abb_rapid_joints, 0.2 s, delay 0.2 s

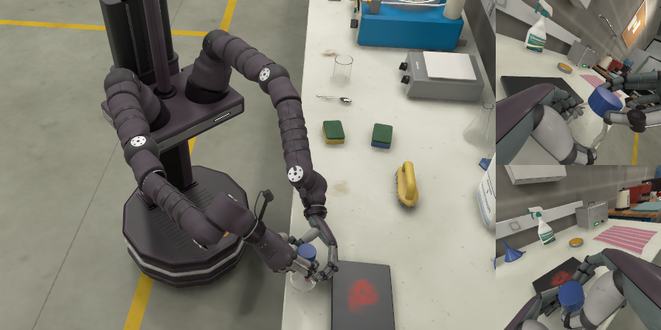R joints 23 80 75 28 120 -46 -162, 889 -126 137, 14 69 -71, 98 -20 0, 55, tips 15 7 140, 23 77 141, 7 77 141, -9 32 70, -23 32 63. L joints -5 77 23 44 11 2 17, 888 -118 60, 27 -87 -42, -96 -29 0, 61, tips 15 -3 140, 21 -79 141, 4 -80 141, -13 -79 136, -28 -75 121. Torso joints 528. Camera 1390 -688 1209, -56 43 -71, 61 79 -1
T_ROB_R: MoveAbsJ [22.7,80.1,74.8,28.2,120.5,-45.7,-161.6], vmax, fine, tool0;
T_ROB_R: g_MoveTo 55.1;
T_ROB_R: Set_thumb [14.8,6.8,139.8];
T_ROB_R: Set_index [23.4,77.0,140.6];
T_ROB_R: Set_middle [6.5,76.8,140.7];
T_ROB_R: Set_ring [-8.7,32.1,69.9];
T_ROB_R: Set_little [-22.5,31.9,62.6];
T_ROB_L: MoveAbsJ [-5.5,76.9,23.1,44.5,11.5,2.1,17.1], vmax, fine, tool0;
T_ROB_L: g_MoveTo 61.5;
T_ROB_L: Set_thumb [15.3,-2.8,140.1];
T_ROB_L: Set_index [20.8,-79.0,140.9];
T_ROB_L: Set_middle [4.2,-79.7,140.5];
T_ROB_L: Set_ring [-12.5,-79.1,136.0];
T_ROB_L: Set_little [-27.6,-74.9,121.0];
Set_torso [528.2];

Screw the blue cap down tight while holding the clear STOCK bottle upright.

T_ROB_R: MoveAbsJ [22.9,79.7,74.2,29.0,119.8,-45.3,-160.4], vmax, fine, tool0;
T_ROB_R: g_MoveTo 45.2;
T_ROB_R: Set_thumb [14.9,6.7,139.8];
T_ROB_R: Set_index [23.4,68.1,140.6];
T_ROB_R: Set_middle [6.5,68.0,140.7];
T_ROB_R: Set_ring [-8.7,32.1,70.0];
T_ROB_R: Set_little [-22.5,31.8,62.0];
T_ROB_L: MoveAbsJ [-5.5,76.9,23.0,44.4,11.5,2.2,17.2], vmax, fine, tool0;
T_ROB_L: g_MoveTo 46.5;
T_ROB_L: Set_thumb [15.8,-32.6,136.1];
T_ROB_L: Set_index [20.0,-60.8,137.3];
T_ROB_L: Set_middle [4.6,-68.6,137.6];
T_ROB_L: Set_ring [-12.2,-74.2,135.2];
T_ROB_L: Set_little [-27.7,-74.7,120.9];
